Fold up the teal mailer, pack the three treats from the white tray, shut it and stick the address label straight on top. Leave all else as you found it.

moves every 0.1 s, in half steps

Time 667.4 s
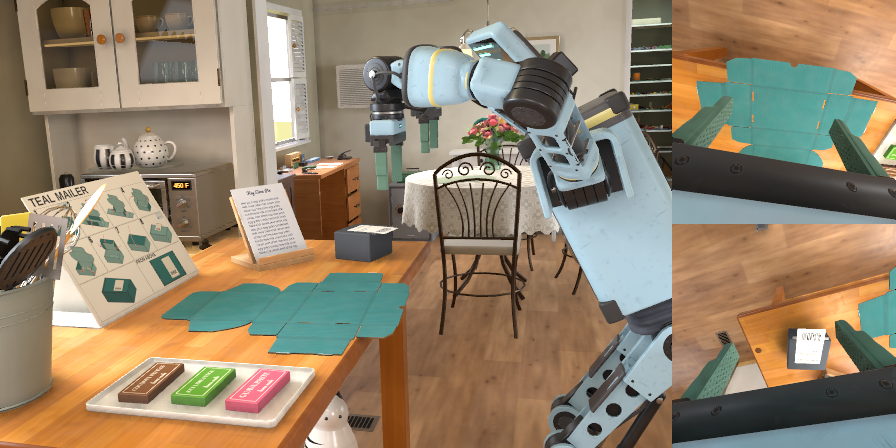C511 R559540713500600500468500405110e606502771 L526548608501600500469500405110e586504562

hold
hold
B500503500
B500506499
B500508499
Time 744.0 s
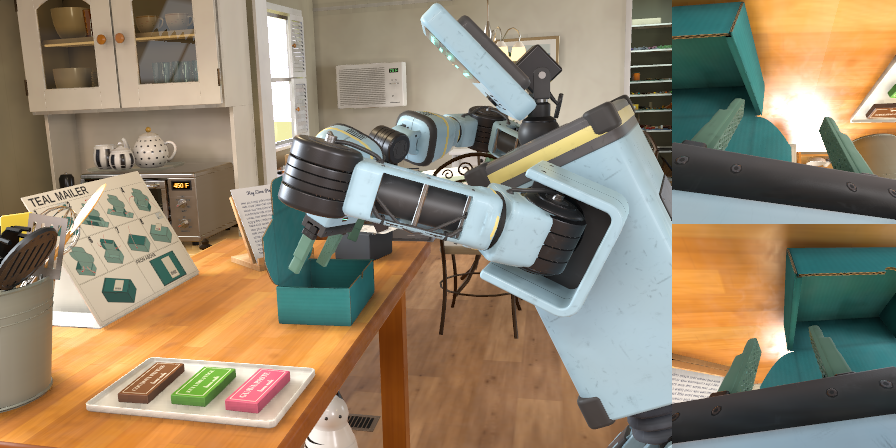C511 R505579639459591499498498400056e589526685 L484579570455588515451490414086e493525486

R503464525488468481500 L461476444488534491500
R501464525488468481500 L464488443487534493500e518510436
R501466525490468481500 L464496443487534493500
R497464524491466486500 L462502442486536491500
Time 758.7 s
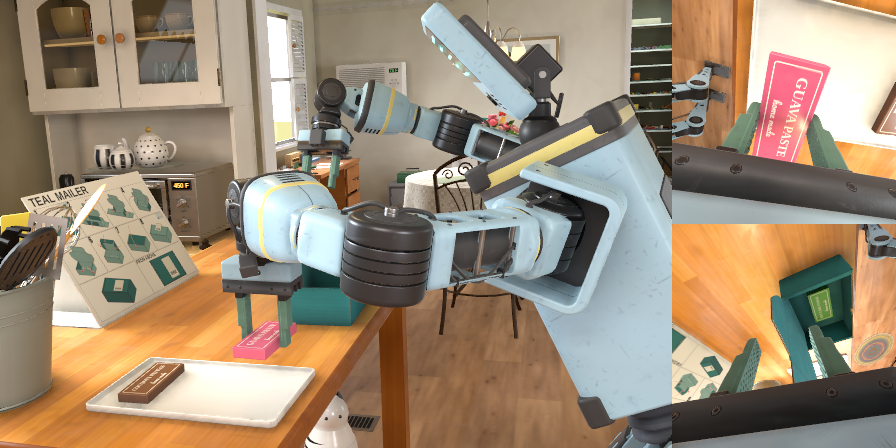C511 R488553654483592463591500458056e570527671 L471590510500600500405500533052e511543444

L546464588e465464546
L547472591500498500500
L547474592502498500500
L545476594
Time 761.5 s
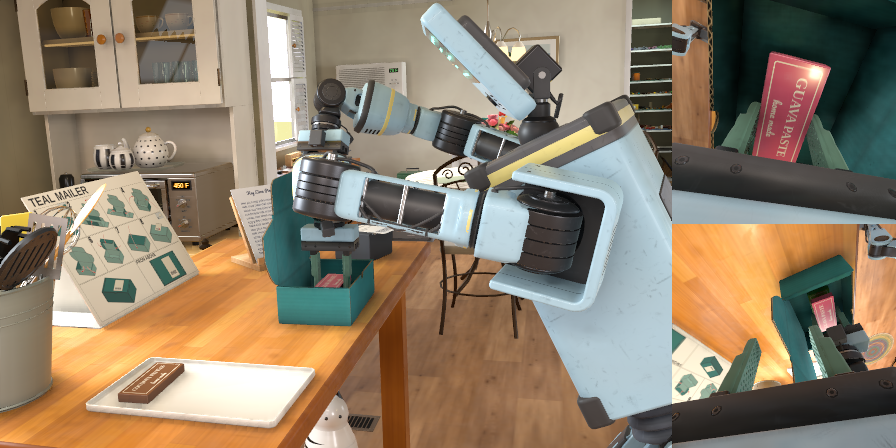C511 R487553654483592463591500458056e570527671 L495601608501600500403500526052e494536531

L500532500
L500528498500500500514
L500516500
hold
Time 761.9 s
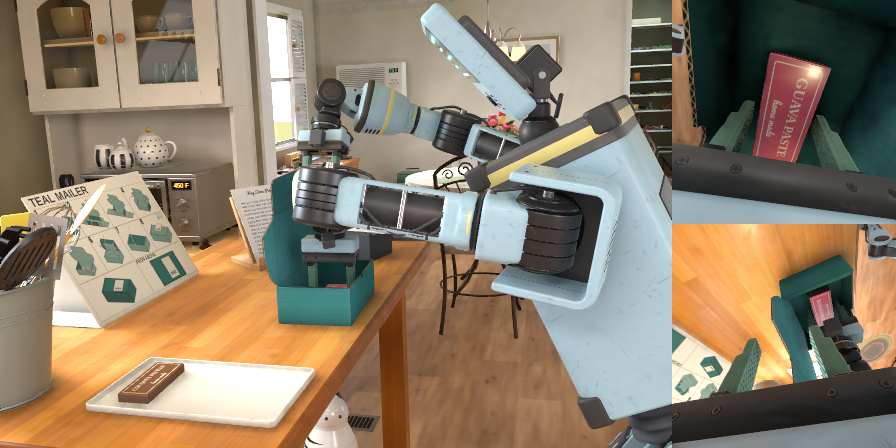C511 R487553654483592463591500458056e570527671 L495606608501600500403501526066e494539531

hold
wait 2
L500476500
L500448498e505466497
L501420494
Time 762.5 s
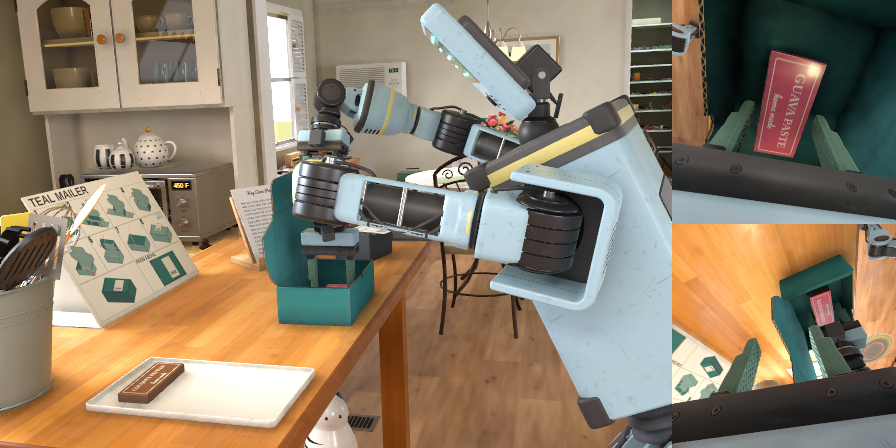C511 R487553654483592463591500458056e570527671 L495600608501600500403500526066e494536531

L502408484498500500515
L501422451
L502450416500500500500e486466417
L501468396e484474396
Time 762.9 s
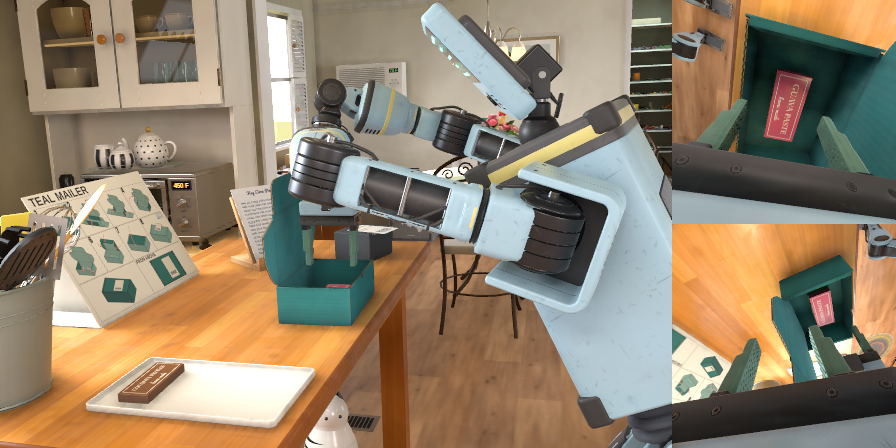C511 R488553654483591463591500458056e570527671 L495586601500600500403500526081e493527521

L498476391e489484395
L485482394e492496396
L470488397498498500500e498502397
L454498402e502510408
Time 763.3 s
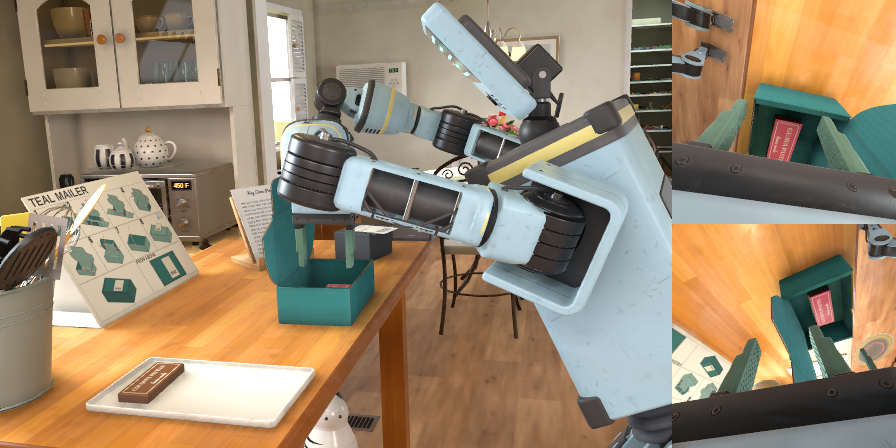C511 R488553654483591463591500458056e570527671 L491580575500600500403500526081e492526498

L441502407e504518417
L429506414e508516426
L424510419
L420512425
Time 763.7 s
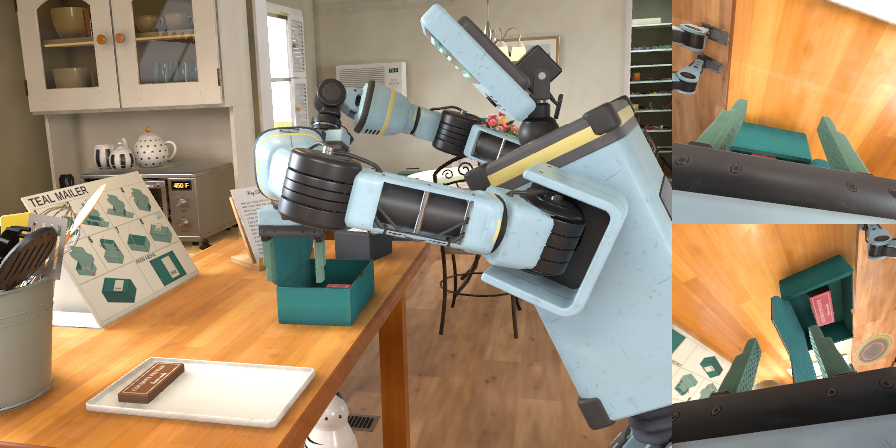C511 R488553654483592463591500458056e570527671 L479581558500600500403500525081e493530481

L417512430
L417516432e507514467
L414516434
L414514436
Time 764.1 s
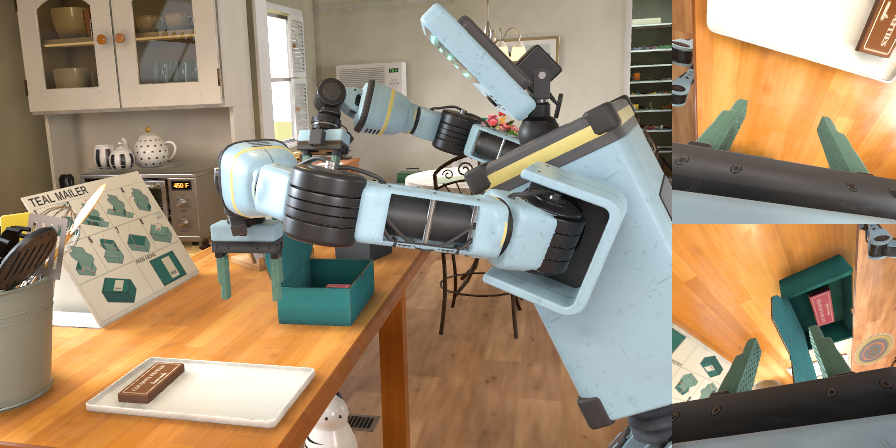C511 R487553654483592463591500458056e570527671 L458584541500600500403500525081e494533473

L412516433500498500500
L412516433
L414516434e497508505
L414514436e492504517
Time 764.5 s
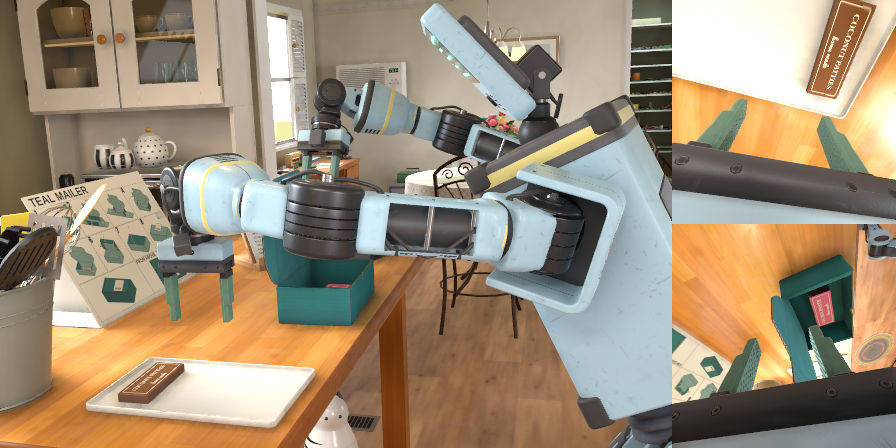C511 R487553654483592463591500458056e570527671 L439588527501600500403501525081e494537473

L417512440
L431514450
L451510464
L475504482
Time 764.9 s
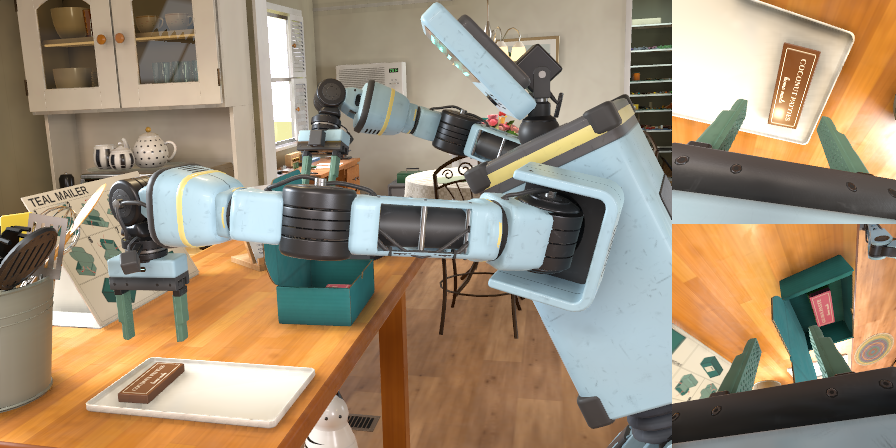C511 R487553654483592463591500458056e570527671 L424591516501600500403501525081e491539478

L493500496
hold
hold
L498516500
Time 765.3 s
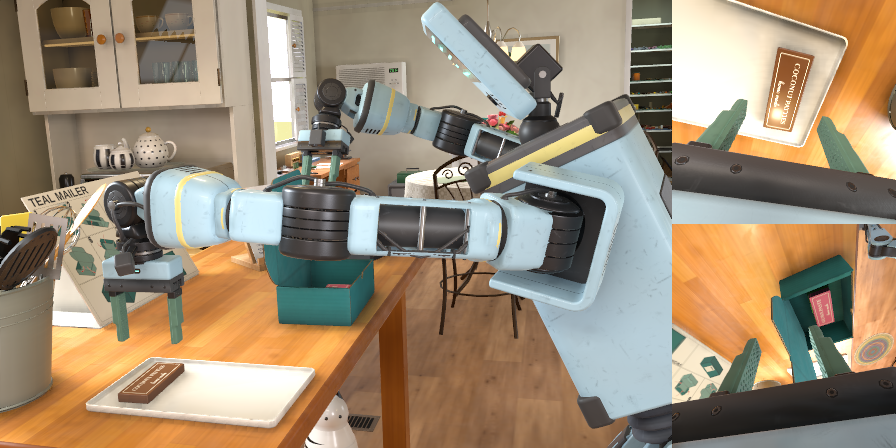C511 R488553654483592463591500458056e570527671 L423591515500600500403500525081e491539479

L498532502
L500550502
L500560502
L498558502
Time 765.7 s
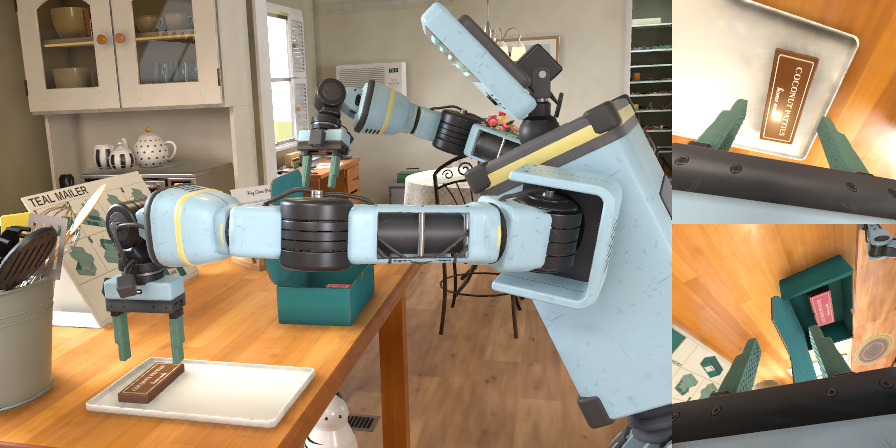C511 R488553654483592463591500458056e570527671 L423601515500600500403500525081e491544479

L498544502e497512503
L500534502
L502526500
L500516498
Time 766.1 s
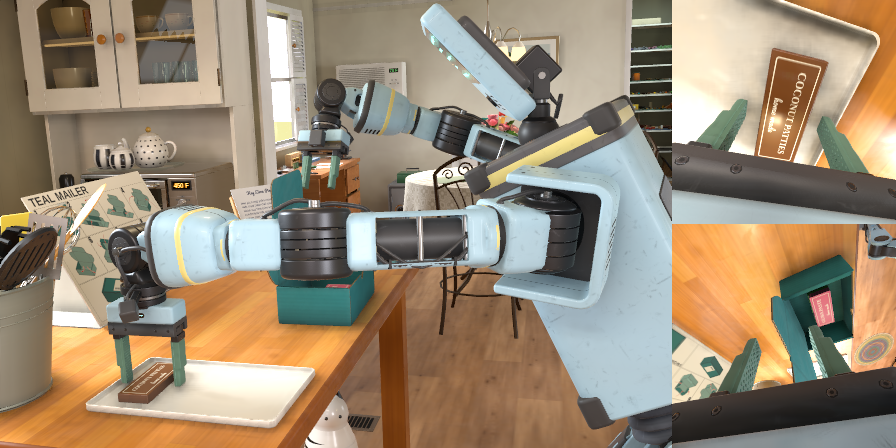C511 R488553654483592463591500458056e570527671 L423609516500600500403500525081e491547479

hold
hold
L500500500498500500460
L500500500498500500460
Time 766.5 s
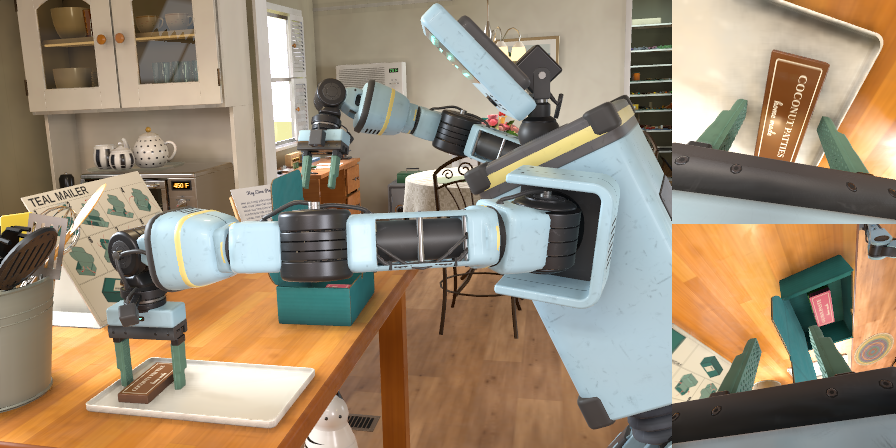C511 R488553654483592463591500458056e570527671 L423609516500600500403500524081e490547479

L500502500500500500460
L500502500500500500472
hold
hold
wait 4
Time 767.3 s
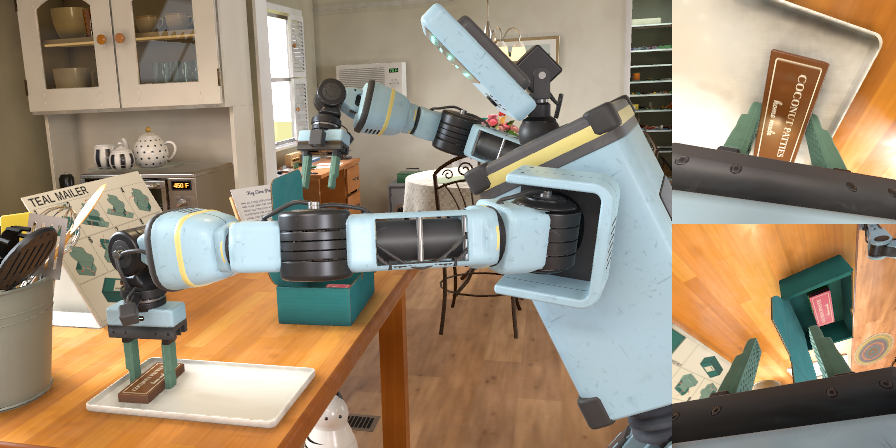C511 R488553654483592463591500458056e570527671 L423609516500600500403500524049e490547479

L500478500
L502452500
L510424508
L524414520
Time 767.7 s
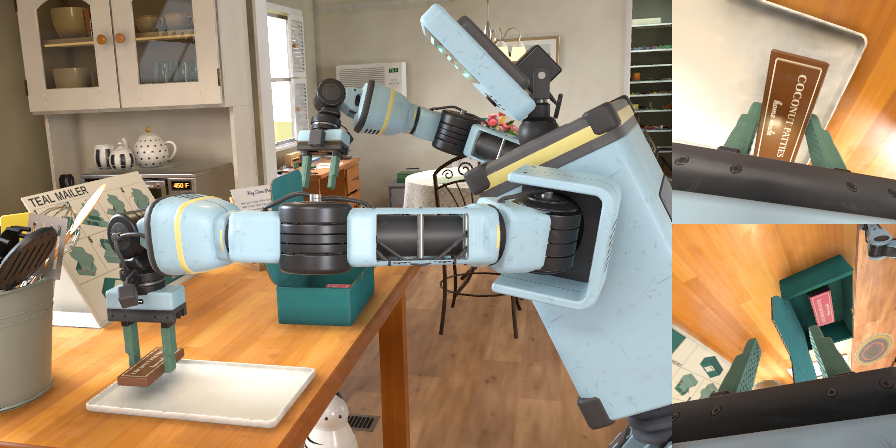C511 R487553654483592463591500458056e570527671 L424600516500600499403501524049e491543478

L549428538e511462480
L570456553e512472472
L581474561e511484478
L584480564e510486484
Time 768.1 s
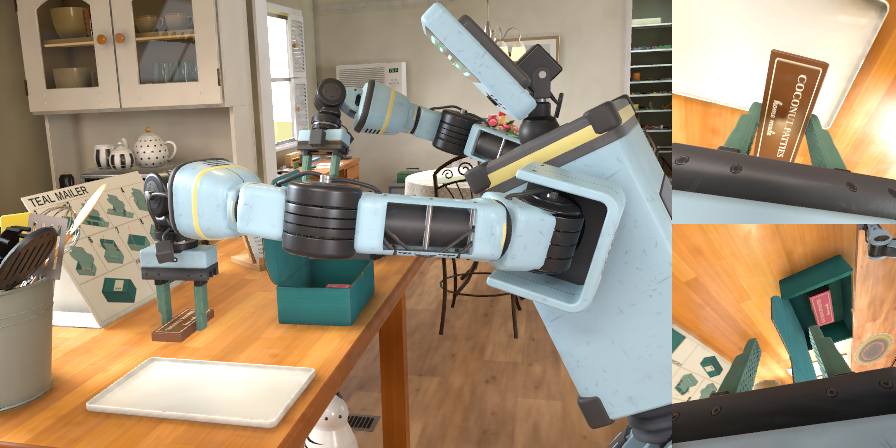C511 R488553654483592463591500458056e570527671 L438589526500600499403500525049e493537474

L586482564e508484490
L586482564e504484499
L586484566e500488508
L585482568502502498500e499484514
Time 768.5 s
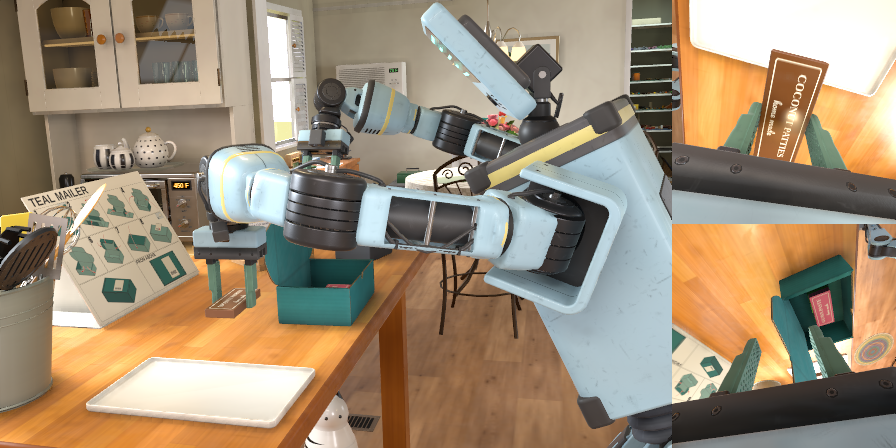C511 R488553654483592463591500458056e570527671 L456585540500600499403500524049e494534473

L585484568
L584482566
L583484570500500500500
L580486573e493476552
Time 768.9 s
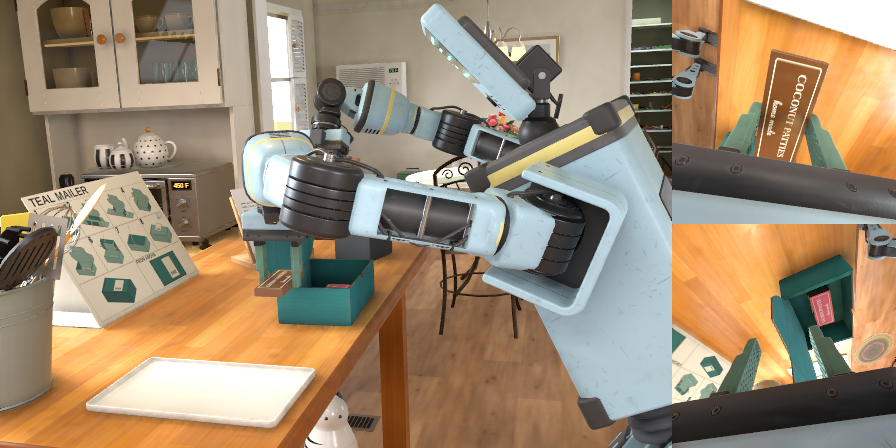C511 R488553654483592463591500458056e570527671 L475581554500600500403500525049e493530480

L575488578e492476562
L570490583e494476572
L560496589
L550500595
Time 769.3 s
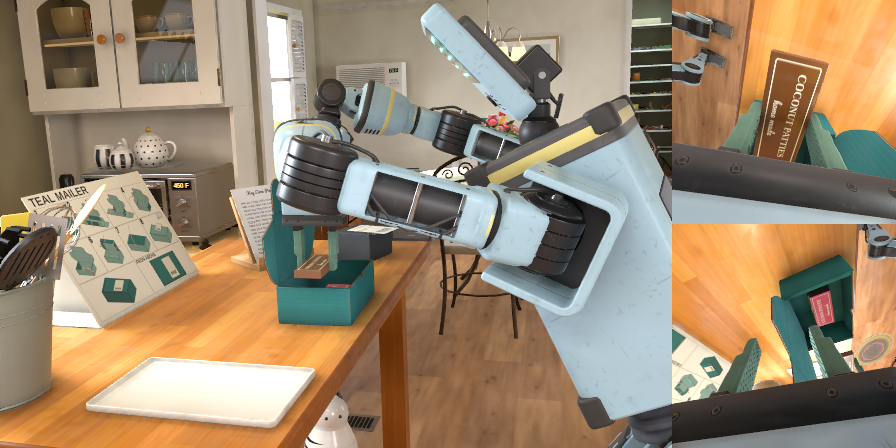C511 R488553654483592463591500458056e570527671 L490579572500600499403500525049e492526495

L533506600
L518512602e506500600
L506518604e512506603
L500518600502502500500e517510598
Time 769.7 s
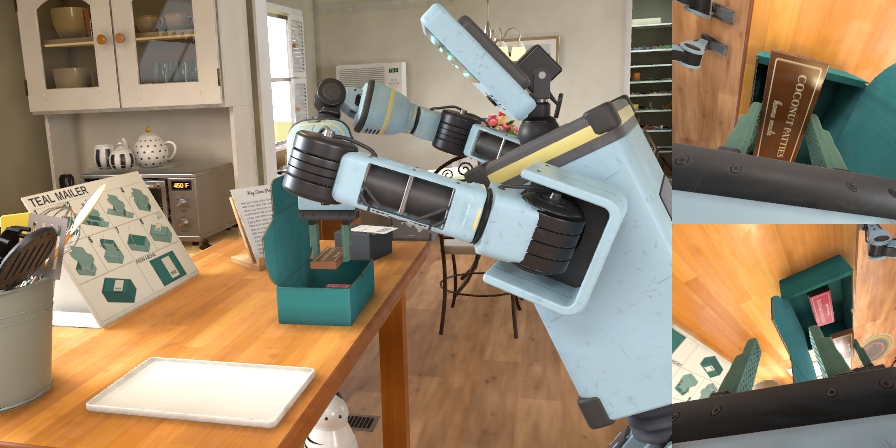C511 R488553654483592463591500458056e570527671 L495582594501600499403501525049e493526517

L498518584
L497512559
L497504530
L498502508
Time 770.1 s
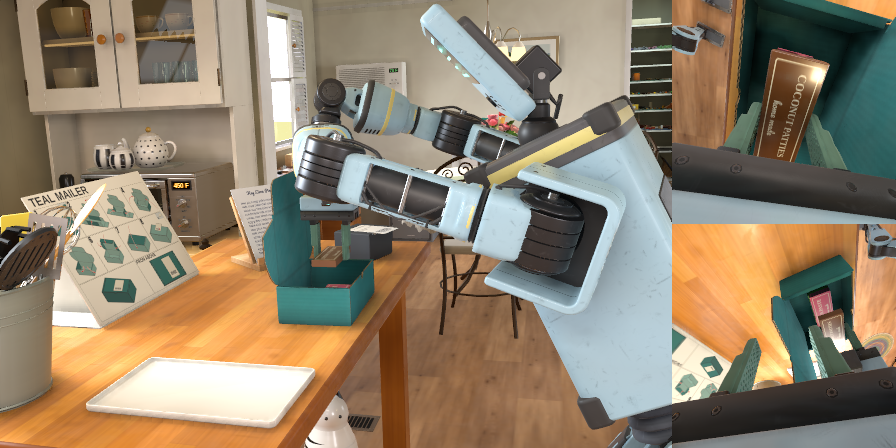C511 R488553654483592463591500458056e570527671 L495584608501600500403501526049e496528531

hold
L498500500
L498504500
L500524500
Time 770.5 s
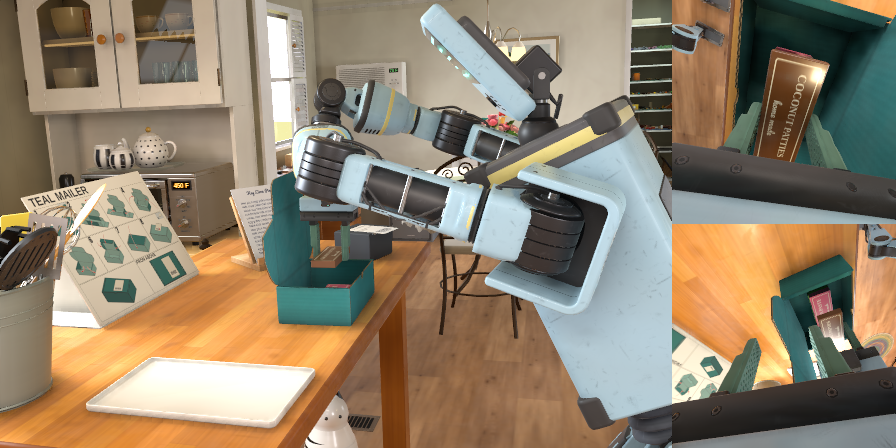C511 R487553654483592463591500458056e570527671 L495585608500600500403500526049e496529531

L500546500
L498560500
L498564500e495524505
L500552500e497518503
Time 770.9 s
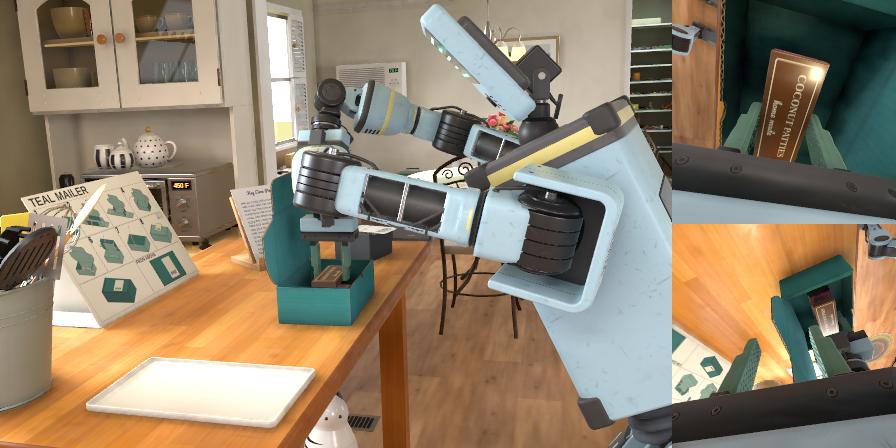C511 R487553654483592463591500458056e570527671 L494597608501600500403501526049e495534531

L500536500500500500514
L500518500
hold
L500500500
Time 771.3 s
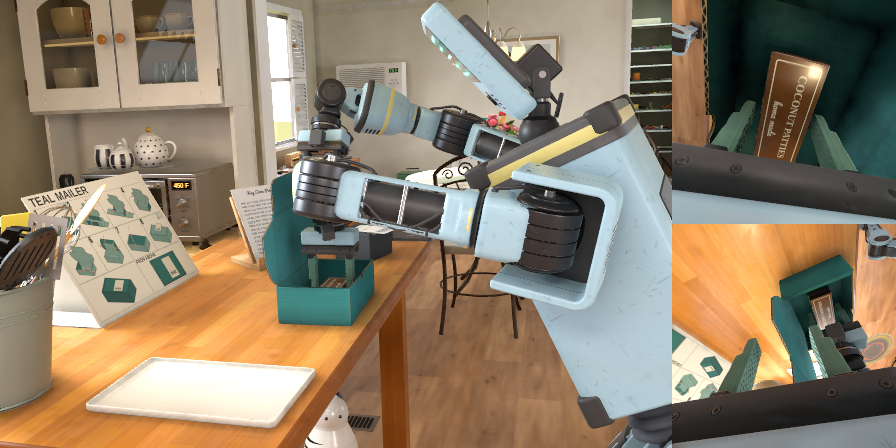C511 R487553654483592463591500458056e570527671 L495602608501600500403501526063e494537531

hold
hold
L500474500
L500448498500500500493
L499420487504500501500
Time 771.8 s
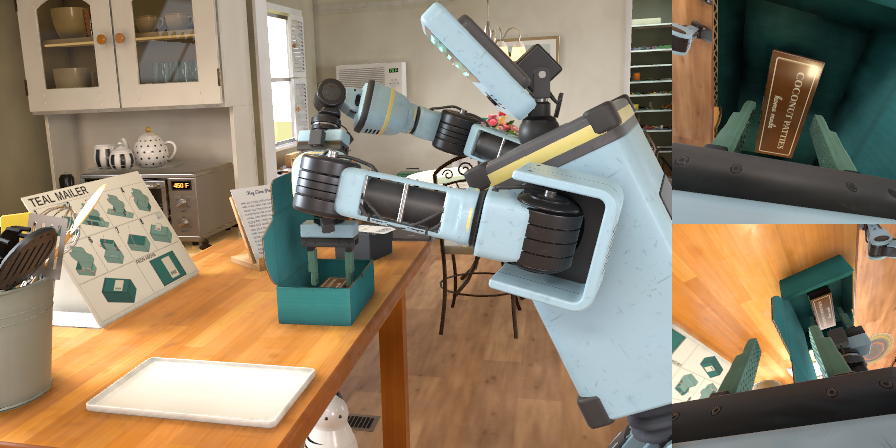C511 R487553654483592463591500458056e570527671 L495596608501600500403501526057e495534531

L494408472510500500500e496452452
L489412446518500500500
L484430425525500499500
L478436417530498496500
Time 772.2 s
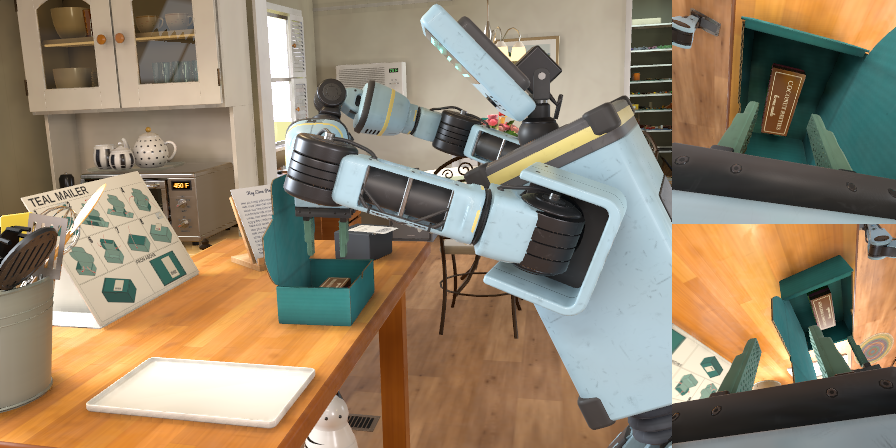C511 R488553654483591463591500458056e570527671 L493580599500599510403497526056e492526513

L476440417530498496500
L466446421532496495500e504510372
L455456426534494493500e511520375
L447468435535492491500
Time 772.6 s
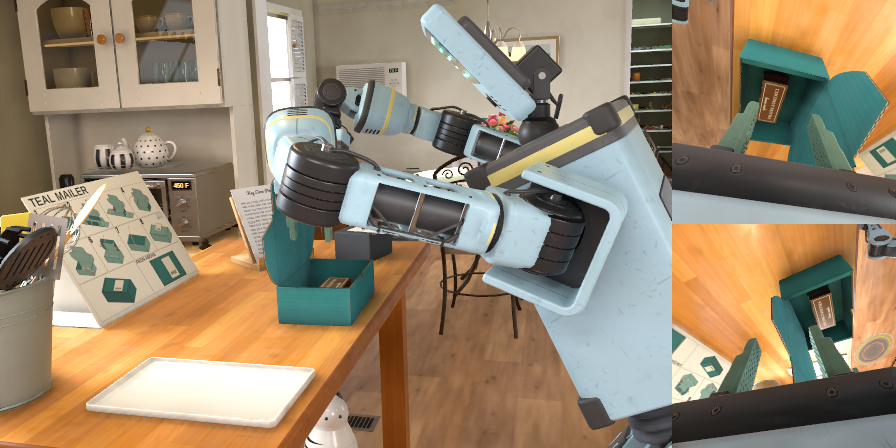C511 R488553654483591463591500458056e570527671 L485566580503593537402495521056e492529484

L439478441535490489500
L436486447536490487500
L437486453535488489500
L449488462528490492500
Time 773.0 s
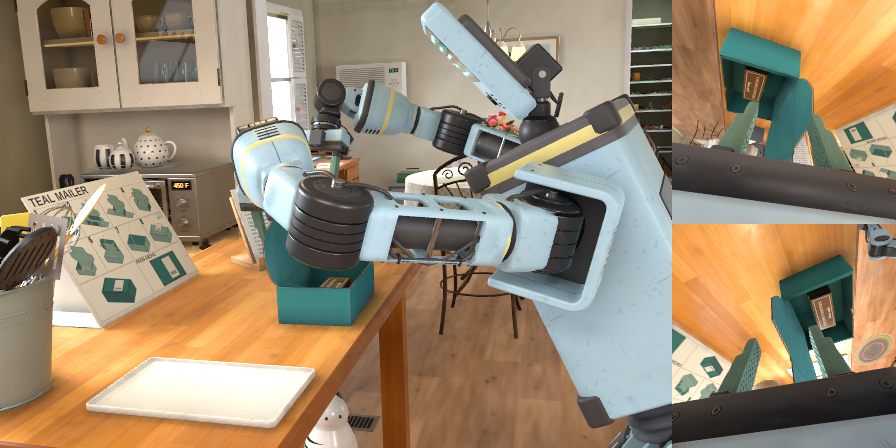C511 R487553654483592463591500458056e570527671 L471562568506580560401498512056e496539466

L463492471520494494500
L479496485511496496500
hold
hold
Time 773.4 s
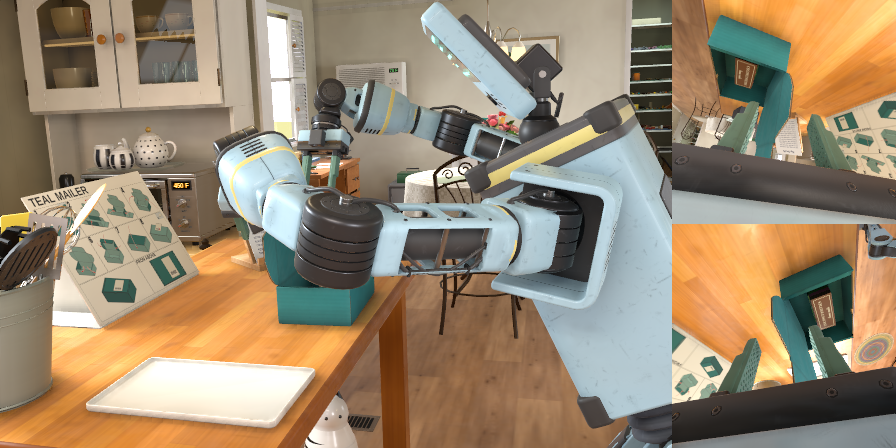C511 R487553654483592463591500458056e570527671 L466561564506573568400500509056e498542462

hold
hold
R492518492 L498512516
R483536486500500500492 L495526534500502500492e486498526
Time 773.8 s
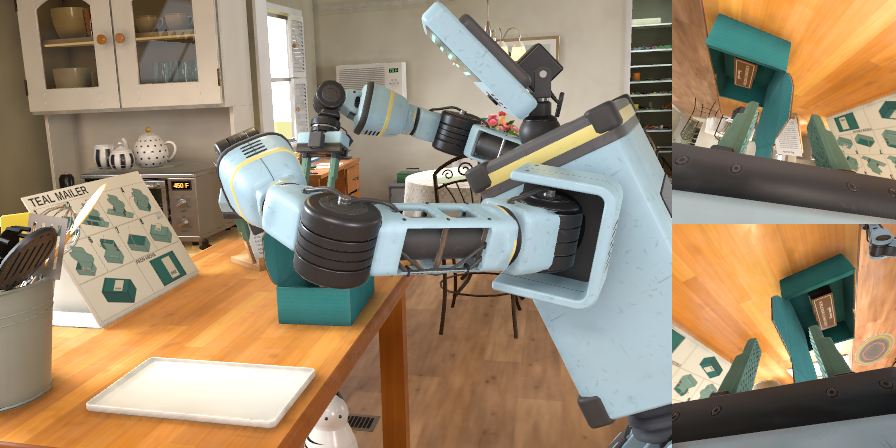C511 R486556653483592463591500458055e569527671 L466563567506573568400500509056e497542463

R478552481 L494538546
R479558477 L495542550
R483554476 L498542547
R490548481500500500460e496518501 L502538535500500500460
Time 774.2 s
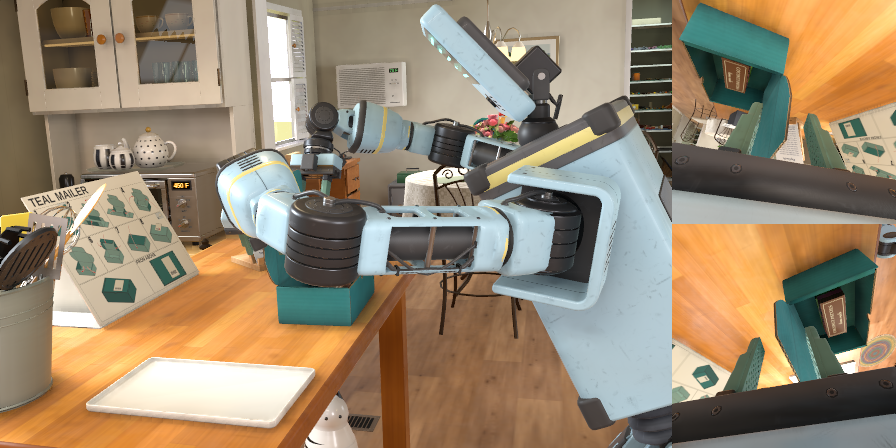C511 R482567648483592463591500458041e566534670 L465572577507573568400500510042e494544470

R499528487500500500460 L506522518500500500460
R506508493500500500466 L507508506500500500466
hold
L502498498
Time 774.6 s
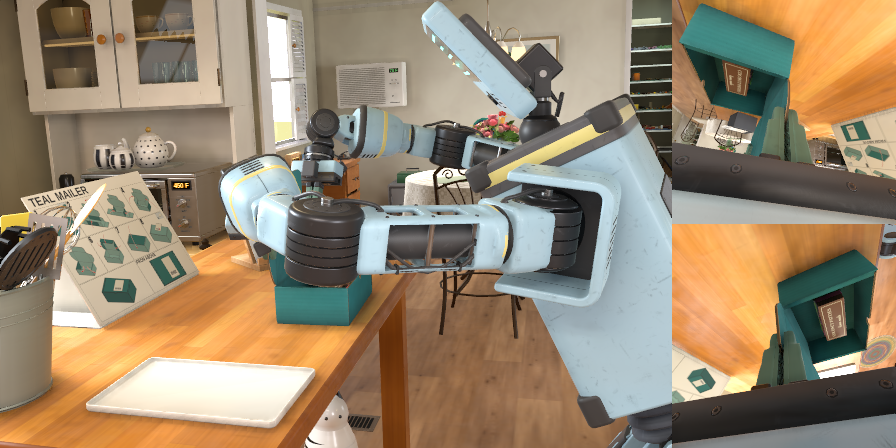C511 R483570647483592463591500458003e567535671 L466574578507573568400501510003e493544471

hold
hold
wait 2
R506500501500512500500 L504500499500488502500
R511500498500526500500 L511500498500476502500
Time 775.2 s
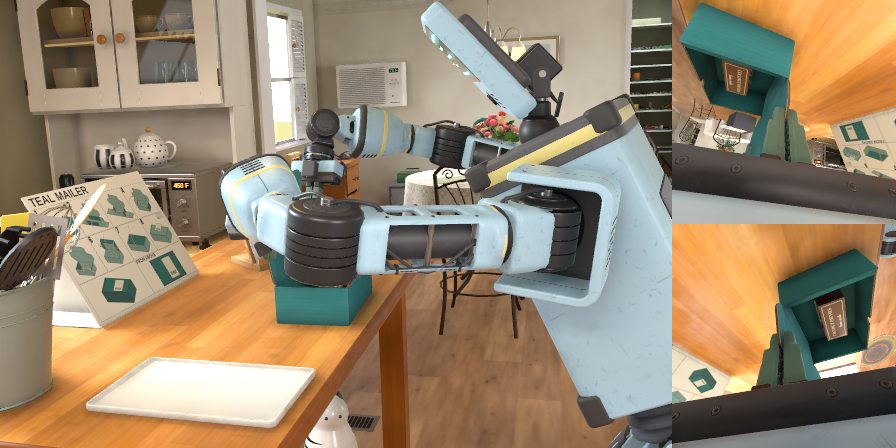C511 R483570647482592464590500455002e568535672 L467574578505573568400501507002e494544470

R513498495500534500500 L515500499500468502500
R513498495500536500500 L516500500500464500500
R513500495500538500500 L516500500500462500500
R514500493500538500500e527484516 L516500502500462502500
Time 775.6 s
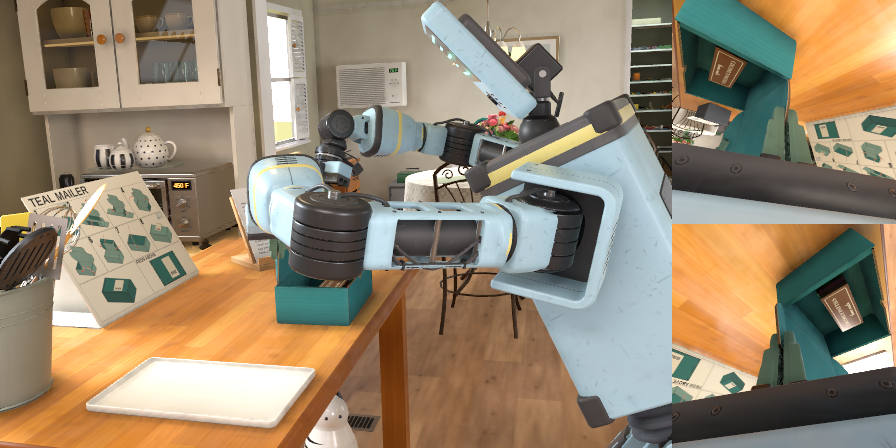C511 R486570645472591470575501434002e575534678 L470574578487573567402500481002e496541467

R512498492500538500500e524482513 L516500503502460502500
R512500492500538500500e524482512 L516502503502462502500
R512500492500538500500 L516502503502462502500
R510500492500538500500 L513502505502462502500e493482523
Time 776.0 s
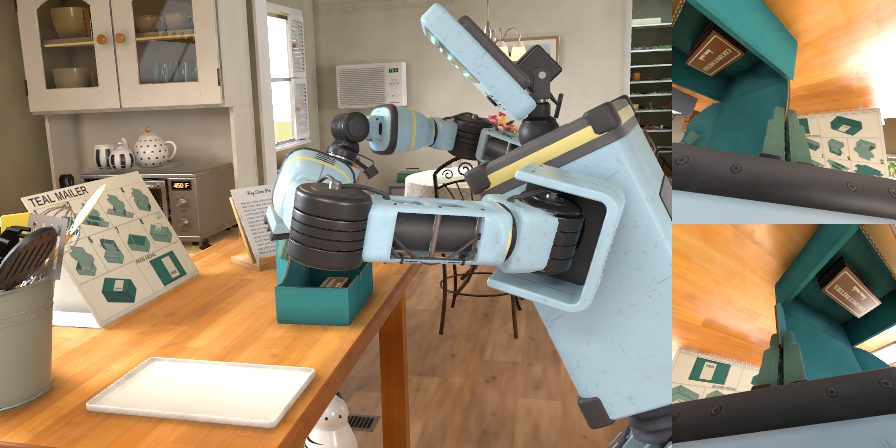C511 R488570643463591479554502416002e580530681 L474574579467572561411499454002e495538468

R510502492500540502500 L513502507502462502500e491478533
R510500490499540504500 L515502507502462502500e487486540
R510500490499538504500 L515502507503462505500e486488544
R510502490499538506500 L515504507505462505500
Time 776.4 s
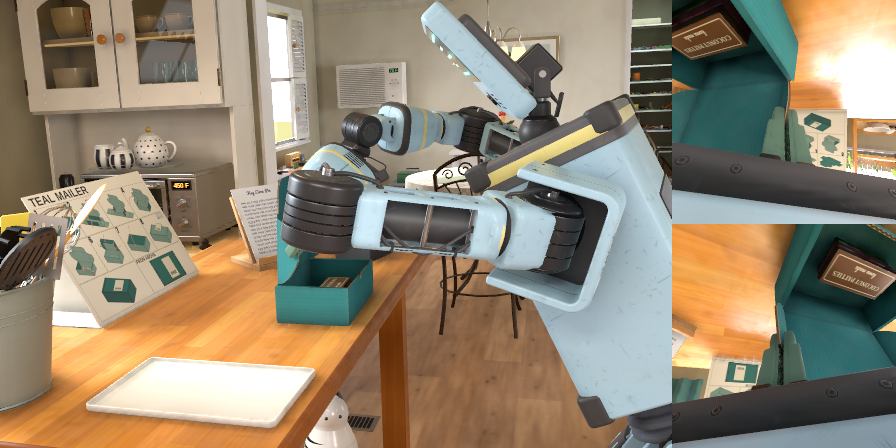C511 R490570641456589490527503404002e583526681 L477574581449570551428498431002e493535477

R510506490498538508500 L517508508505462507500
R511504488500538510500 L516506510506464510500
R511504488499536512500 L516508510508464510500
R511506488497534512500 L514508509508466512500
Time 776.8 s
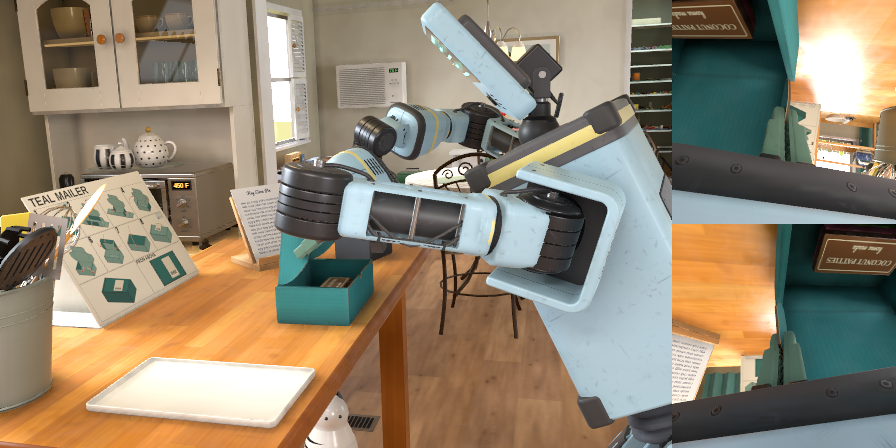C511 R492571638447585503500504400002e584524681 L480575583432563538449497414002e490534490

R511508488497534516500 L517510508509468514500e494500574
R513510489498532520500 L517514508513470517500e496504575
R517514489499528522500e500496498 L517516506514472521500
R519516490500522527500 L518520504513478525500
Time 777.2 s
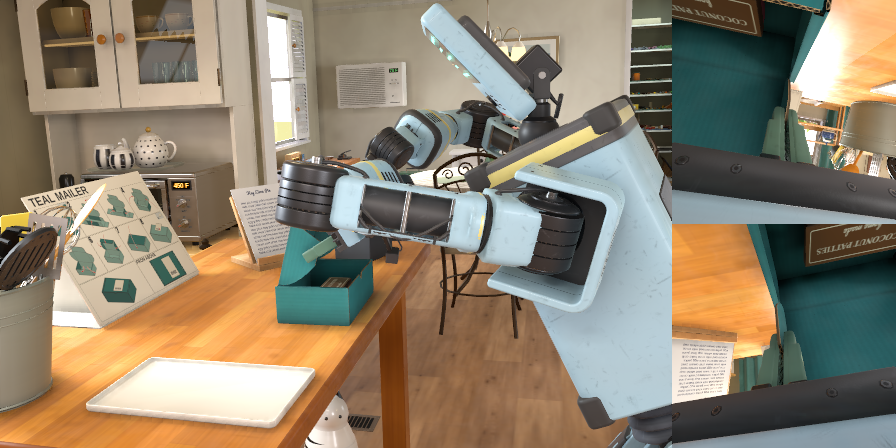C511 R495573635436575515477501403002e584523681 L483578584417550525471500404002e489535506

R518520492504516530500 L516524502512486529500
R518522494505508532500 L517526498511494531500
R515520495506502526500 L513522497506498526500
R513514499504500517500 L509516496504500517500e504502528
